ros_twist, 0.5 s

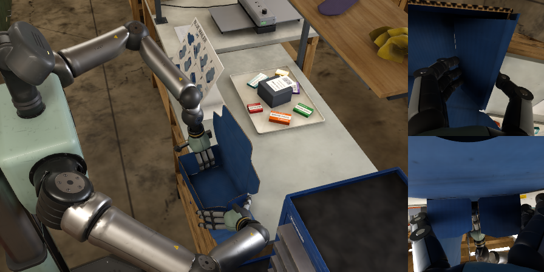R 538 -137 30, -3 87 -48, -100 -4 -1, 126, tips 0 -97 131, 23 102 129, 0 89 138, -23 97 134. L 549 82 50, 13 -6 -99, 1 100 -6, 57, tips 0 39 144, 23 -39 146, 0 -35 147, -23 -31 147. Base. Camera 157 -859 1225, 27 64 -72, 92 -40 -1

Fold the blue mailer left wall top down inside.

right_twist: {linear: {x: 0.000, y: 0.000, z: 0.000}, angular: {x: 0.00, y: 0.00, z: 0.00}}
right_gripper: {position: 0.126}
right_thumb: {thumb_x: 0.000, thumb_y: 0.000, thumb_z: 0.000}
right_index: {index_x: 0.000, index_y: 0.000, index_z: 0.000}
right_middle: {middle_x: 0.000, middle_y: 0.000, middle_z: 0.000}
right_ring: {ring_x: 0.000, ring_y: 0.000, ring_z: 0.000}
left_twist: {linear: {x: -0.001, y: 0.011, z: -0.023}, angular: {x: 0.06, y: -0.01, z: 0.00}}
left_gripper: {position: 0.046}
left_thumb: {thumb_x: 0.000, thumb_y: -0.015, thumb_z: 0.001}
left_index: {index_x: 0.000, index_y: 0.010, index_z: 0.001}
left_middle: {middle_x: 0.000, middle_y: 0.008, middle_z: -0.002}
left_ring: {ring_x: 0.000, ring_y: 0.003, ring_z: 0.000}
cmd_vel: {linear: {x: 0.000, y: 0.000}, angular: {z: 0.000}}
